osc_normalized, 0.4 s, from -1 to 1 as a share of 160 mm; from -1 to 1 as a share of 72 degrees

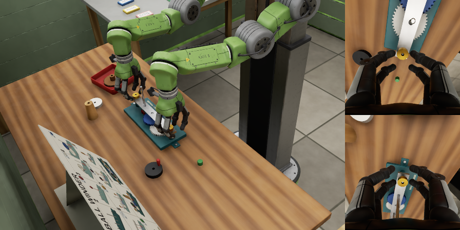R 486 -125 922, 0 0 -100, -97 -23 0, 30, tips 18 -23 146, 18 23 147, -18 23 147, -18 -23 147. L 476 137 921, 0 0 -100, -97 -24 0, 31, tips 19 23 147, 18 -23 147, -18 -23 146, -18 23 146. Base. Camera 903 921 1780, -36 -65 -67, -83 56 -10

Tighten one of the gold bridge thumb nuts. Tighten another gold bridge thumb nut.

[0.064, 0.067, 0.000, 0.003, 0.005, 0.704, 0.52, 0.000, 0.000, 0.000, 0.000, 0.000, 0.000, 0.000, 0.000, 0.000, 0.000, 0.000, 0.000, -0.069, -0.066, 0.000, 0.001, 0.001, 0.705, 0.51, 0.000, 0.000, 0.000, 0.000, 0.000, 0.000, 0.000, 0.000, 0.000, 0.000, 0.000, 0.000, 0.000, 0.000, 0.000]
